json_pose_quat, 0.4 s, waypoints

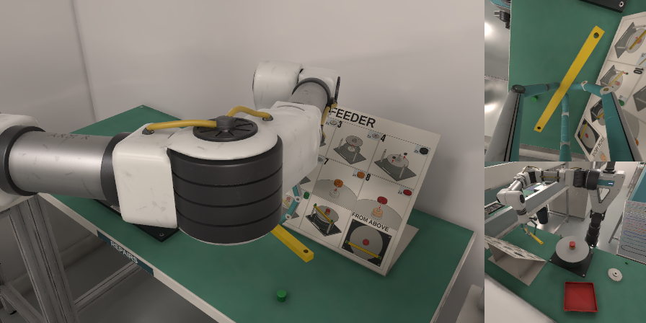R 493 -403 94, -1 1 -100, 96 -28 -1, 19, tips 0 -19 199, 12 7 199, -12 7 198. Base. Camera -64 -774 627, 67 54 -51, 62 -78 0
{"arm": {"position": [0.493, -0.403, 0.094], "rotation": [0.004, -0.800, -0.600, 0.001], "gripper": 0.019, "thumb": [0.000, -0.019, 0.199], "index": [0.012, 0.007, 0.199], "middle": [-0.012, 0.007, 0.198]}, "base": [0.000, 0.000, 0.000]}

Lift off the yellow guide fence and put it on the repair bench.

{"arm": {"position": [0.509, -0.495, 0.039], "rotation": [0.002, -0.825, -0.565, 0.001], "gripper": 0.003, "thumb": [0.000, -0.012, 0.197], "index": [0.008, 0.003, 0.197], "middle": [-0.007, 0.003, 0.196]}}
